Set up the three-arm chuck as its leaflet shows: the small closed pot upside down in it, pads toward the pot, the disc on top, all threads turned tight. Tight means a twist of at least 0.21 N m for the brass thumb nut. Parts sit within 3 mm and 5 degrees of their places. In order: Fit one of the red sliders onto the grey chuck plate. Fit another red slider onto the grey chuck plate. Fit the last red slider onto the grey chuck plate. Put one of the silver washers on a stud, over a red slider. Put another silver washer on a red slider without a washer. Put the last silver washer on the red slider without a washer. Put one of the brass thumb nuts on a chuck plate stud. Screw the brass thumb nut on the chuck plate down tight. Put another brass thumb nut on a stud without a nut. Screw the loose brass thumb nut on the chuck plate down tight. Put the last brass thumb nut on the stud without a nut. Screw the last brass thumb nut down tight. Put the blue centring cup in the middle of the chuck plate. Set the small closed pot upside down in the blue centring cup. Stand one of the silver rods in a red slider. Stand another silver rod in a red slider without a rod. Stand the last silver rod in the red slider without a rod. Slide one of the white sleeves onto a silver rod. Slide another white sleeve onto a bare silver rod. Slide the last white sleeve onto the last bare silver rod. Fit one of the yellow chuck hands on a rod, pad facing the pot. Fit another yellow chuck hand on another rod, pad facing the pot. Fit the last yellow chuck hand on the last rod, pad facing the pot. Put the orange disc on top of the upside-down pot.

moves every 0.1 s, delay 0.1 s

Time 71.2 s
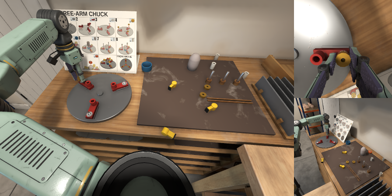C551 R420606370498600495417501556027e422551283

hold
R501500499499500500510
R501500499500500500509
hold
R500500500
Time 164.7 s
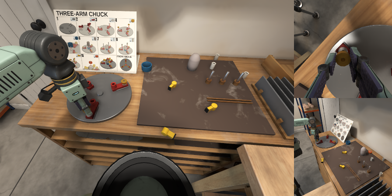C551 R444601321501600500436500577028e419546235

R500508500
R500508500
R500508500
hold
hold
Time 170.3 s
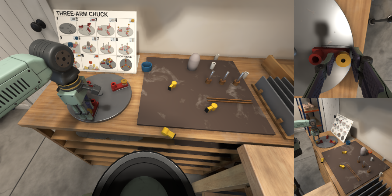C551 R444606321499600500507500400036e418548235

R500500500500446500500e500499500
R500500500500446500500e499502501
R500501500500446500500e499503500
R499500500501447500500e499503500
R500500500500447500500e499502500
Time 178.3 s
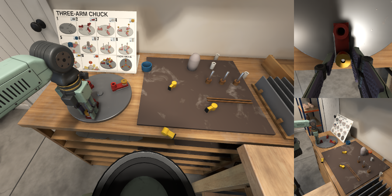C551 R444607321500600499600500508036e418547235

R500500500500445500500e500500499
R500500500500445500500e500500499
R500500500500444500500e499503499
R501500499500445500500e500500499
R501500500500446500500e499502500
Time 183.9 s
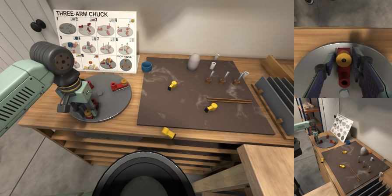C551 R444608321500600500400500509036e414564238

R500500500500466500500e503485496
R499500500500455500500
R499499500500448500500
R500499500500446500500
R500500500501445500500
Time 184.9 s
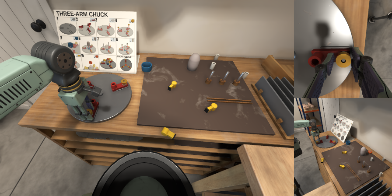C551 R444608321499600500502500400036e418547235

R500500500500446500500e500500500
R500500500500445500500e501497500
R500500500500446500500e500499500
R499500500500447500500e500499499
R499500500500445500500e499502499
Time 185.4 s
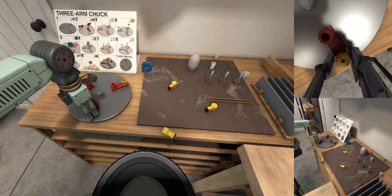C551 R444607321499600499586500449036e418547235

R500500500500445500500e500500499
R500500500500445500500e499502499
R500500499500446500500e501497498
R500500500500445500500e499502499
R501500500500446501500e500499499
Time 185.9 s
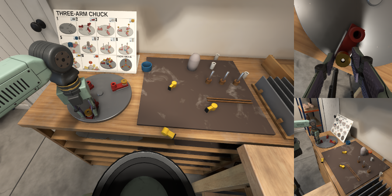C551 R444607321500600499583500556036e419547235

R501500500500445500500e499503499
R500500499500445500500e501498499
R500500500500446500500e499502500
R500500500500446500500e501499500
R500500500500447500500e501499499
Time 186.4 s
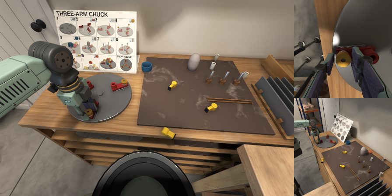C551 R444607321500600500504500600036e418547235

R500499500500452500500e500500500
R501499500500460500484
R501500500500475500500
hold
hold
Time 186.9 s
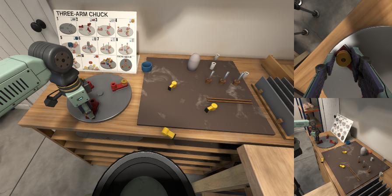C551 R444607321500600500432500573031e419545234

R500500500
hold
R500500500500500500500
hold
R500500500500503500500
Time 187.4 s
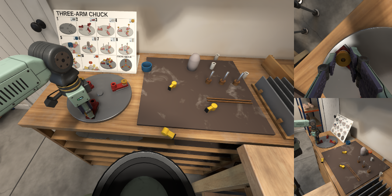C551 R444607321500600500432500573027e420545234

R500500500500517500490
R500500500500533500500e494516502
R500500500500545500500
R500500500500553500500
R500500500500553500500
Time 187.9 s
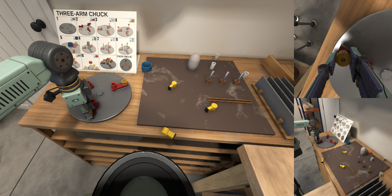C551 R444607321500600500470500595027e417550235

R500500500500555500500e493524505
R500500501500554500500
R500500501500555500500e498507503
R500500501500555500500e500499501
R500500501500554500500e500500501
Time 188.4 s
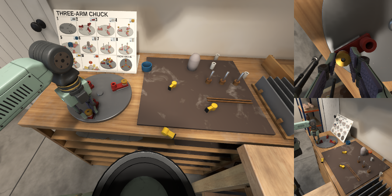C551 R444607321500600500566500575027e415560237

R500500501500553500500e501496501
R500500501500554500500
R500500501500555500500e500500502
R500500501500555500500e501497501
R501501501500554500500
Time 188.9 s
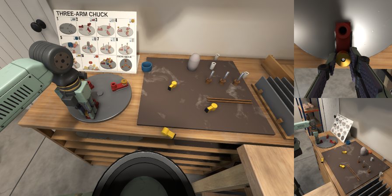C551 R444607321500600499598500483027e415560237

R501501501500554500500e501497501
R501501501500555500500
R501501501500555500500e499503500
R501501501500555500500e501496500
R501501501500554500500
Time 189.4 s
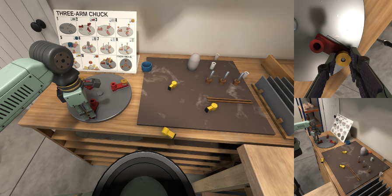C551 R444607321499600500536500407027e414561237

R501501501500555500500e500501500
R501501500500554500500e501497499
R501501500500555500500e500501500
R501501500500555500500e501497499
R501501500500555500500
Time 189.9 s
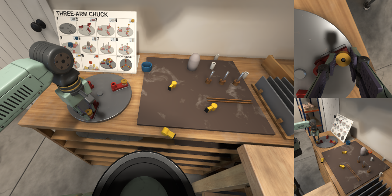C551 R444607321500600501431500427027e415560237

R501501500500553500500
R501501500499548500500
R501501500499542500500
R501501500500524500500
R500501500500509500500
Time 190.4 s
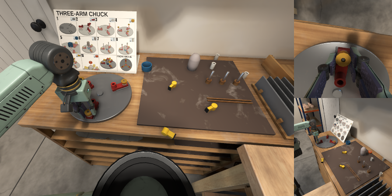C551 R444607321500600500400500500027e413566238

hold
hold
R501501500500500500510
R501501500500500500508
hold
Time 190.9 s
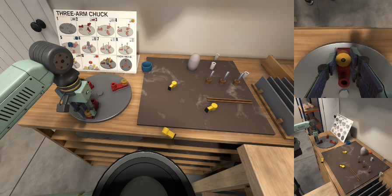C551 R444607321500600500400500509029e413567239

R500500500500499500500
R499499500500497500500
R499499500500483500500e501492496
R500500500500468500500
R500500500500458500500
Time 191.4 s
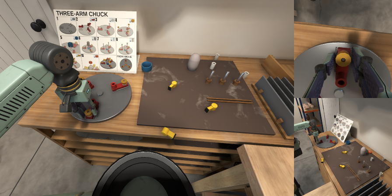C551 R444607321500600500400500491035e414565238

R500500500500451500500
R500500500500448500500
R500500500500449500500
R500500500500449500500e506478495
R499500500501449500500
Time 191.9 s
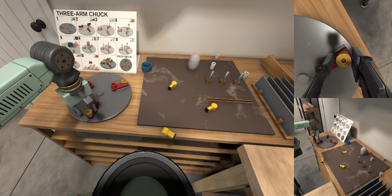C551 R444608321500600500447500415035e415557236

R500499500501449500500
R500500500500448500500
R500500500500448500500e504489501
R499500500500449500500e501497500
R499500500501448500500e499503500
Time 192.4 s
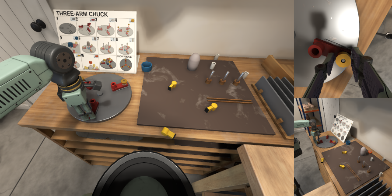C551 R444607321499600500540500408035e419547235

R500500500500448500500e499502500
R500500500500448500500e501498500
R500500500500448500500e500500500
R500500500500447500500e501497499
R500500500500449500500e499502500
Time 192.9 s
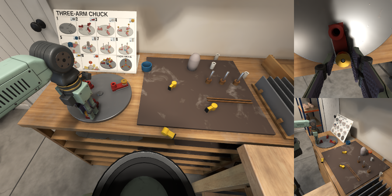C551 R444607321500600499598500483035e419547235

R500500499500449500500e500500499
R500500500500448500500e500500499
R500500500500448500500e500499499
R500500500500448500500e499503500
R500500499500447501500e499503500
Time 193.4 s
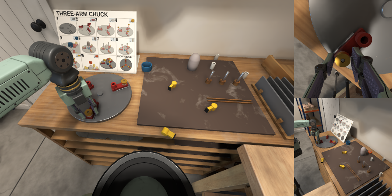C551 R444608321501600499570500572035e419547235

R501500500500449500500e501498499
R501500500500449500500e500500500
R500500500500449500500
R500500500500455500500e500501500
R500500500500461500484e498505500
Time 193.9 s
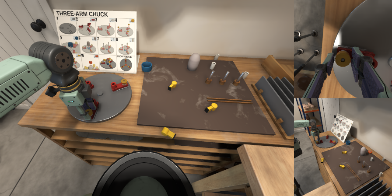C551 R444608321500600500481500598035e419546234

R500500500500477500500
R500500500
hold
hold
hold
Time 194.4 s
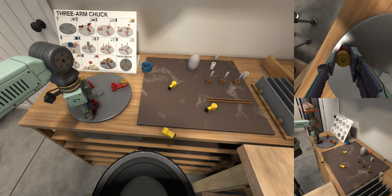C551 R444608321500600500455500589028e419547234

hold
hold
R500500500500503500500
R500500500500516500500
R500500500500532500500
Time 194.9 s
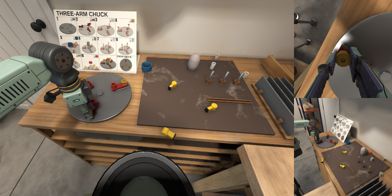C551 R444608321500600500459500591027e419547234

R500500500500543500500
R500500500500548500500e493521504
R500500500500551500500
R500500501500551500500
R500500501500552500500
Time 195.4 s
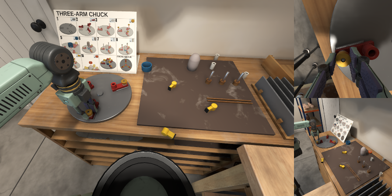C551 R444608321500600500551500586027e415558236

R500500501500552500500e499504501
R500500501500552500500
R500500501500551500500e500501502
R500500501500552500500e501495499
R500500501500553500500
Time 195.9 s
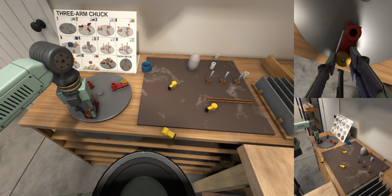C551 R444608321500600500599500516027e415560237

R500500501500552500500e500500501
R500500501500551500500e501495500
R501500501500551500500
R501500501500551500500e500501502
R501500501500553500500e501497500
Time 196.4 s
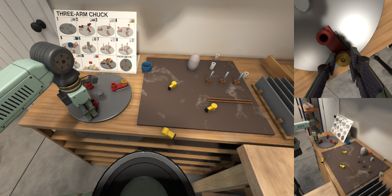C551 R444608321500600500569500428027e414561237

R501500501500552500500
R501500501500553500500e500498499
R501500501500552500500e501495500
R500499501500552500500e499502499
R500499501500553500500e500499499
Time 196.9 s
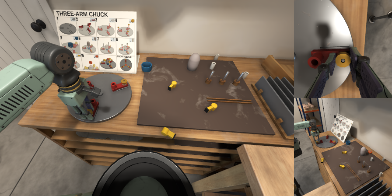C551 R444608321499600500480500402028e414560237

R500499501500554500500
R501499500501552500500e501499499
R501500501500553500500e501495498
R501500500500552500500
R501500500500547499500
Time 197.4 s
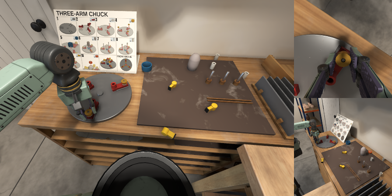C551 R444608321499600500408499462028e415560237

R501500501500540499500
R501500500500525500500
hold
hold
hold
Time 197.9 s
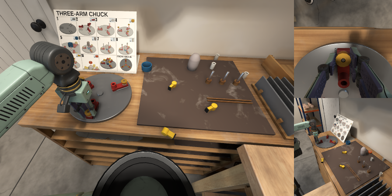C551 R444608321500600500400500508027e414565238

R500500500500501499510
R500500500500501499509
hold
hold
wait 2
R501489502
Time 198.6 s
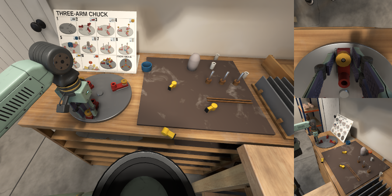C551 R444608321501600500400501509037e414565238

R504477505500499500535
R511473515500496501500
R519476526500492500500
R525486535500487500500e505475541
R529494541500483500500e507476546
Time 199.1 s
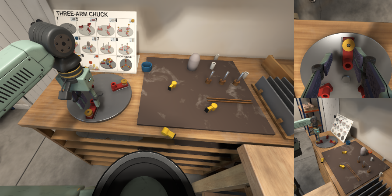C551 R450596330500600500400500500052e415554252

R530499541500481500500
R531499542501480500500
R530500542501479500500
R531500543501478500500
R530500542501478500500
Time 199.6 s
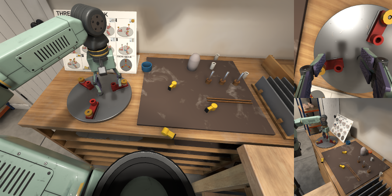C551 R464596350500600500405500468072e420547273

R530499542501478500500
R530499542501477500500
R530499542501477500500e525505545
R531500543501478500500e526509543
R530501543501479499500
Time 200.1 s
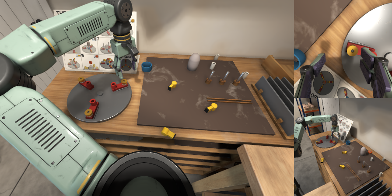C551 R481595373499600499427499432072e433544298

R529500541501480500500
R529500540501481500500
R528504539501482500500
R524508535501485500500
R516512524501490500500
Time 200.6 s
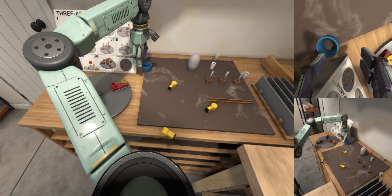C551 R498596397500600499459499409072e455546321

R507514512501495500500
R501510504
hold
hold
hold
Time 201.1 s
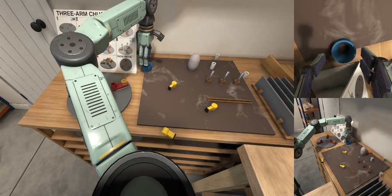C551 R502600402500600499466500406072e458548324

R500507499
R501514498
R501518499
R500518500
R500515500
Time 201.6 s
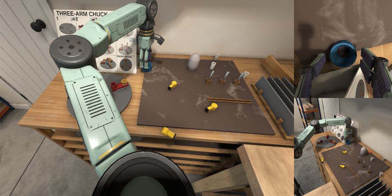C551 R502605402500600500466500406072e456550324

R500511500
hold
hold
R500500500500500500477
hold
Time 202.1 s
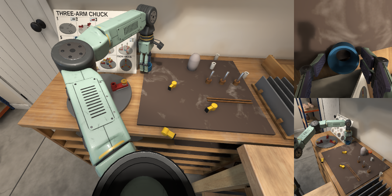C551 R502610402500600500466500406072e456552324

hold
hold
hold
hold
hold
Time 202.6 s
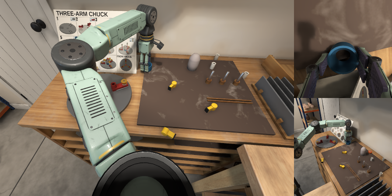C551 R502610402500600500466500406057e456552324

hold
hold
hold
R500488499500499500500
R498475495
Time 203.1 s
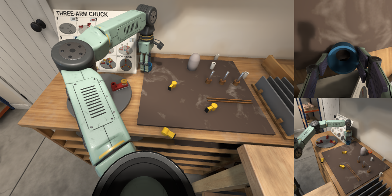C551 R502609401500600500466500406057e456551324

R490470483500498500500
R482473471500496500500
R475483461500495500500
R471493456499495500500
R468498455498495500500e463500462
